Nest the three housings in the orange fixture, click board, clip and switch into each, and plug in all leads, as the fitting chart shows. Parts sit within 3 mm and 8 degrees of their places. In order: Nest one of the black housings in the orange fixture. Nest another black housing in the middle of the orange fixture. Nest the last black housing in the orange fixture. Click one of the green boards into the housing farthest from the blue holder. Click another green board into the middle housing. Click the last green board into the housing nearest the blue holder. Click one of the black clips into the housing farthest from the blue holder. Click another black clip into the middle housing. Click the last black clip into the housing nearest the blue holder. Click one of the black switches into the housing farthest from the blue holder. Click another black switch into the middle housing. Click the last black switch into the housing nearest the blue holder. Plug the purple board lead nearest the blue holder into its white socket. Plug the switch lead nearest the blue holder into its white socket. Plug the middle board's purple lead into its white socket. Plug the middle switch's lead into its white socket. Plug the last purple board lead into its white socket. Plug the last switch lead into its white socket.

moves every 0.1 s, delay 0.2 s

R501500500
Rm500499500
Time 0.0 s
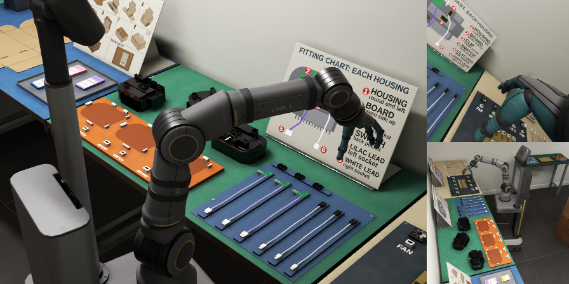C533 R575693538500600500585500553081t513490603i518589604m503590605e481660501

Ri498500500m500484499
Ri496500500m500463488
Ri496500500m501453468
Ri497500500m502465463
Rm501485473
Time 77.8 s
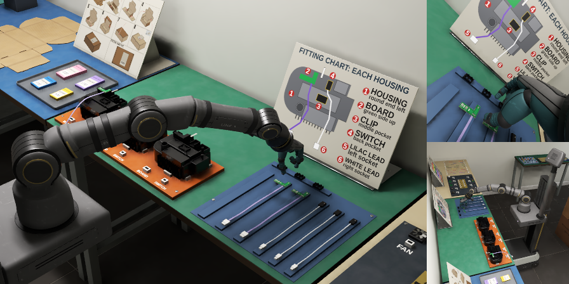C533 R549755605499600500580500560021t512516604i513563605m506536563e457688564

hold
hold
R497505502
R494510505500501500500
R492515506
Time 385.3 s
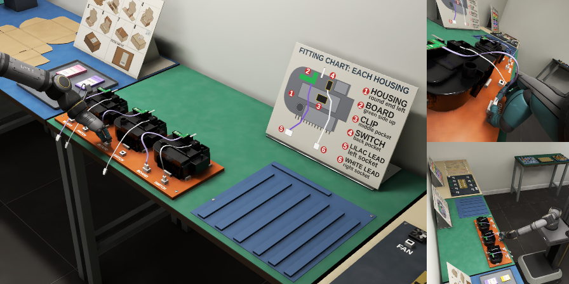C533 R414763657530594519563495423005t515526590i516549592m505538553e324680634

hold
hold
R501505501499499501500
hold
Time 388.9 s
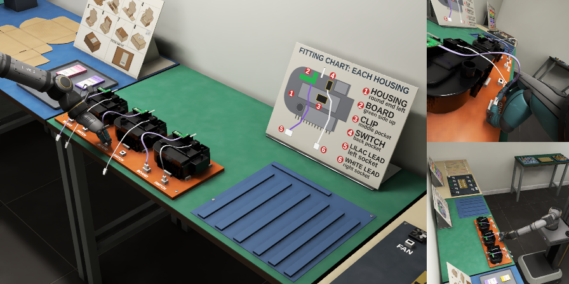C533 R414764657530594518560496420005t515526590i515549592m505538553e325682634

R502509501500501500500
R502509501
R502507500t503524485i505478483
hold
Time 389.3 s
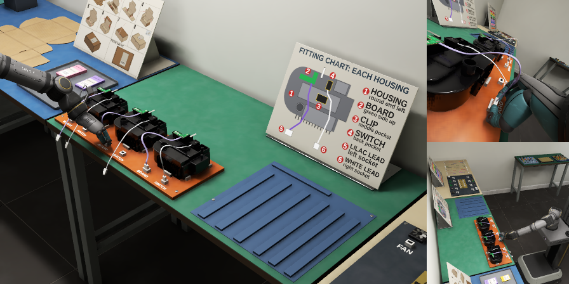C533 R414765657530594517561495421005t515526590i515549592m505538553e324682634

hold
R502506501t502519490i504482488
R502504501t500507497i501493497
R502502501t500499500i500500501
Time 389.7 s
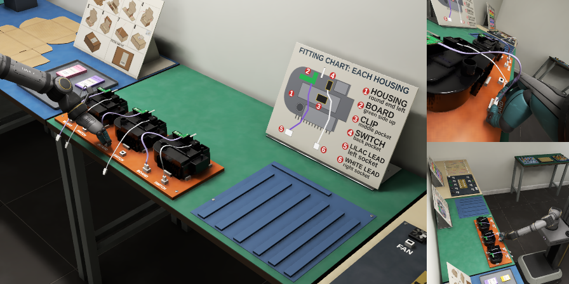C533 R414765657531593518560495420005t515526590i515549592m505538553e324682634

R501501500t500498500i500501500
R501500500i500502500
Rt500497501i500503500
Rt499494501i499507500m500500501
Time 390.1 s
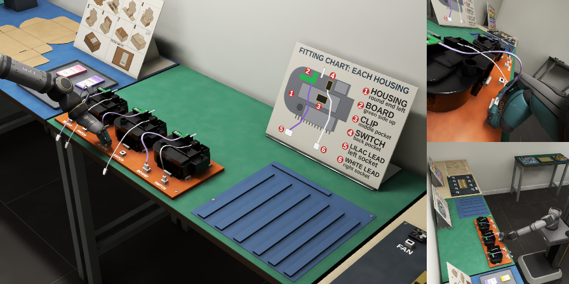C533 R414765657531594517560495420007t515525590i515550592m505538553e325682634

Rt499492501i499508499m500499505
Ri499505499m500498506
Rt500499500m500499506
Rt500502499m500500505
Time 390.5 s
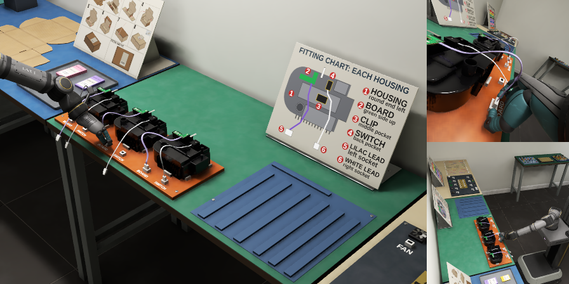C533 R414766657531594517560495420017t514518591i514558592m505537556e325682634

R500499498i500498500
R494495493t500502500
R487491485t501510498i502491497m500500499
R480486471500499501500t500503500i500499500m500500501
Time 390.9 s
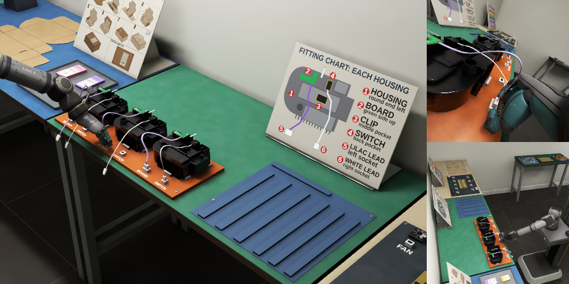C533 R414765657531594517560495420015t514519590i514558591m505536562e324682634

R478486458501497501500t500508497i501493497m500500499
R492490447502494502500t500498501i499503502m500500501
R508496442502492502500
R517500450502492503500
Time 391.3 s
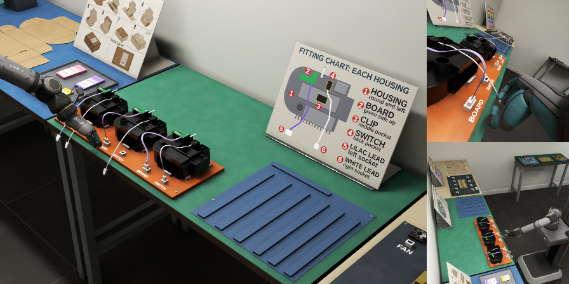C533 R407761646530594519562496422005t514526589i515552589m505536561e318674632

R515501463501494502500
R509500480i500501500
R504500491
hold
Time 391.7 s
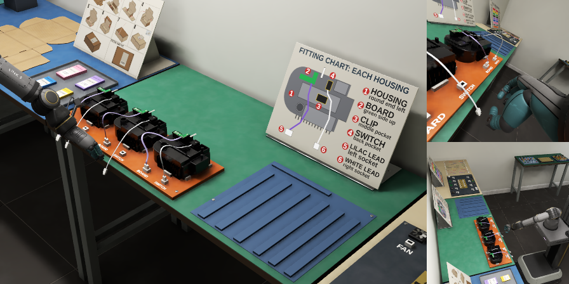C533 R411761630525594524569500428010t514523590i514556592m505536562e321666627

R501500499500500500500
hold
hold
R501502501498500502500
R501504502495500504500
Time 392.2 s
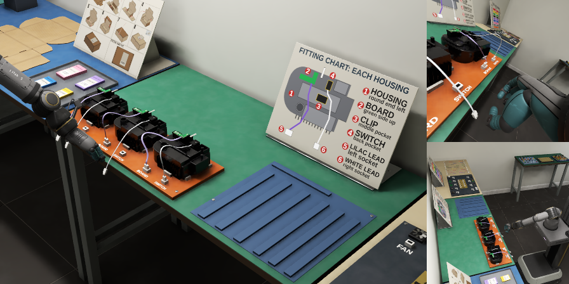C533 R412761629525594524569500428011t514523590i514556592m505536562e322666626

R501508504490499508500
R501511506486499511500
R502513507483499512500
R502514507483499513500
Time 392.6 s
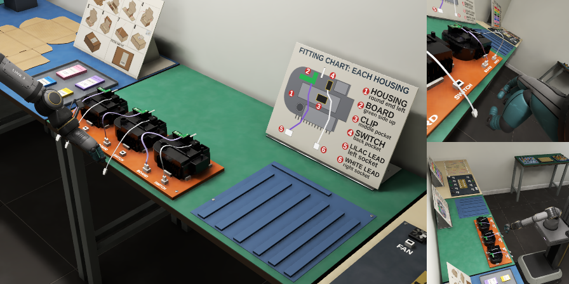C533 R412762629522595520569499428011t514523590i514556592m505536562e324666627

R502515507483499513500
R502514507484500512500
R501511506486500510500
R501508504490500507500
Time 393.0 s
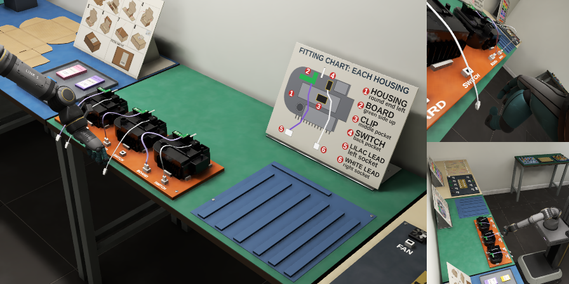C533 R412767631505600498571495430011t514523590i514556592m505536562e332672628

R500504501495500504500
R500502500
hold
hold
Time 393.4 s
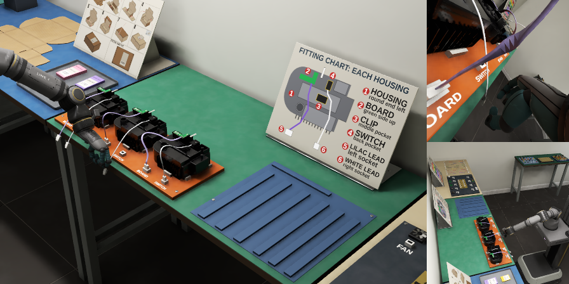C533 R412770632495599484572492431011t514523590i514556592m505536562e337678630

R503504500500502501500
R504508500501504501500
R506512501501506502500
R507513501502506501500
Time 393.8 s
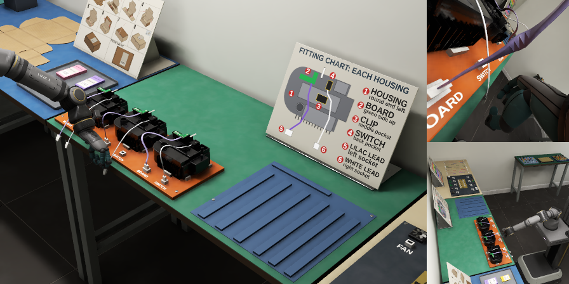C533 R412771632494598483571492430011t514523590i514556592m505536562e337679630

R506512503501504501500
R505509503
R503505502
hold
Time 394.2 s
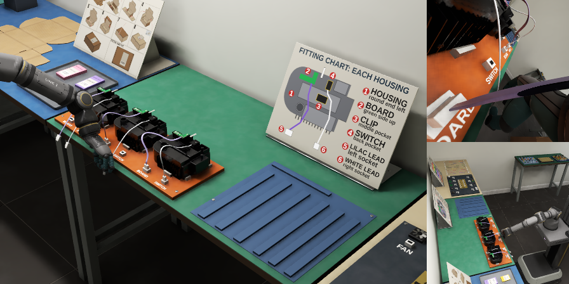C533 R414776633492599485566494425011t514523590i514556592m505536562e341684630

hold
hold
Rt500505500i500495500
hold
Ri501495500
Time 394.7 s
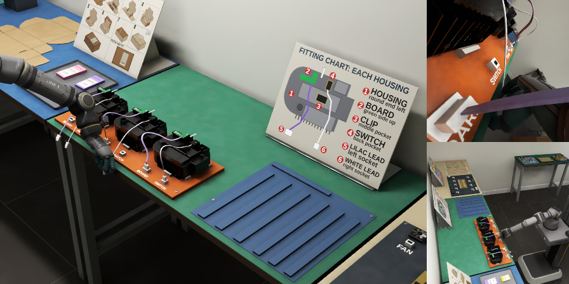C533 R414777634492599485566494425011t514523590i514556592m505536562e342685630

Ri501495500
Ri501495500
Rt500501500i500495500
Rt500498500i500499500
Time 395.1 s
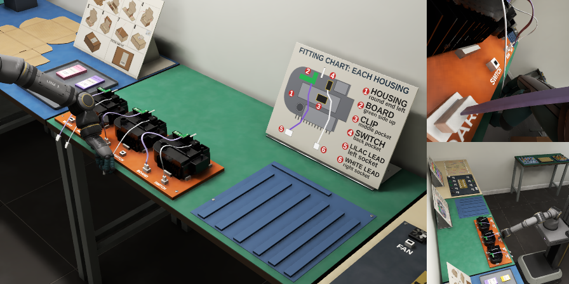C533 R414777634492599485566494425003t515528590i515550592m505536562e342685630

Rt501502498i501497497m500500499
Rt501506496i501494495m500500497
Rt501508496i501493495
Rm500500497
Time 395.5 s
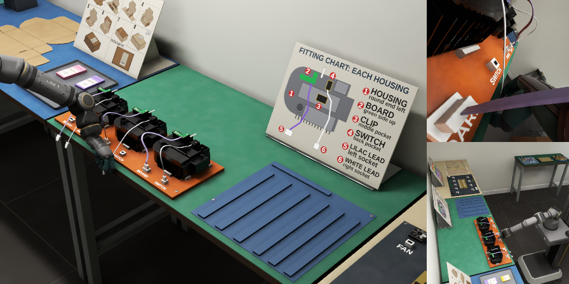C533 R414777634492599485566494425003t515527590i516548592m505536562e342685630

Rt501509497i502492497m500500497
hold
Ri501491496m500500497
Rt500509496
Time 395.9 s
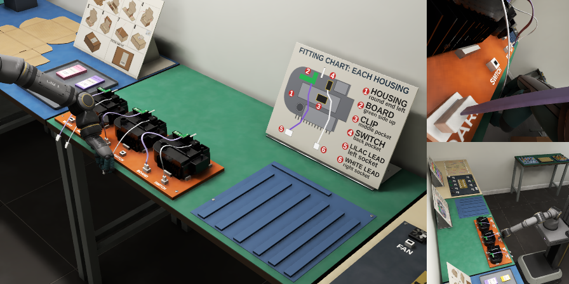C533 R414777634492599485566494425001t515528590i516547591m506537559e342685630

hold
Ri502490494m500500498
Rt501510495
R500497500502500499500t502514492i503486490m500501498
